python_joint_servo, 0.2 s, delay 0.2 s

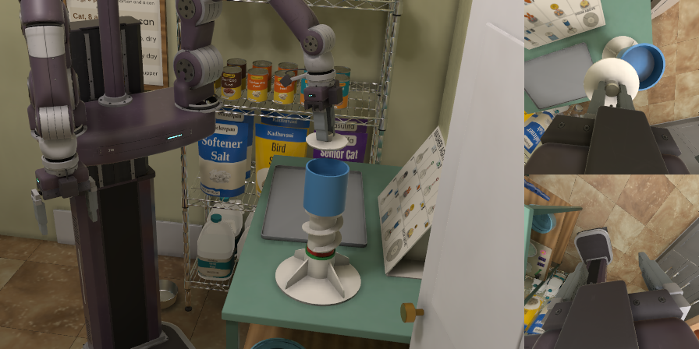R joints 16 5 33 121 0 21 -16, 320 -261 273, 0 0 -100, 0 -100 0, 94. L joints 24 2 30 99 0 39 0, 411 345 379, 15 7 -99, 41 -91 0, 24. Torso joints 851. Base. Camera 1468 -553 968, -74 50 -46, 55 84 3
right.servo_j([0.273, 0.089, 0.570, 2.111, -0.001, 0.372, -0.272])
right.gripper.move(0.094)
left.servo_j([0.419, 0.033, 0.519, 1.731, -0.006, 0.687, 0.004])
left.gripper.move(0.024)
torso.move(0.851)
base.move(0.000, 0.000, 0.000)

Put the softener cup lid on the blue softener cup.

right.servo_j([0.274, 0.087, 0.570, 2.114, 0.001, 0.371, -0.276])
left.servo_j([0.286, 0.172, 0.490, 1.593, 0.006, 0.716, -0.006])
left.gripper.move(0.000)
